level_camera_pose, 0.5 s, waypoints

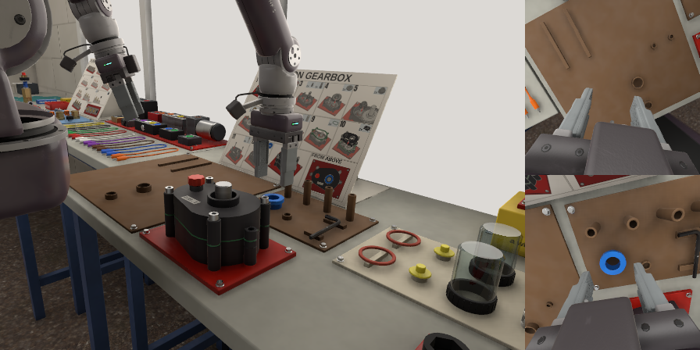R 28 216 690, 0 100 0, 69 0 -72, 60. L -285 121 829, 30 95 4, 12 1 -99, 57. Base. Camera 1168, 1 30 95, 100 -3 0
R507554423500600500569500428060 L429530457530595504512501401057 B500500500

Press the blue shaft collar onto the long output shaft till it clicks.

R507564423500600499569499428060
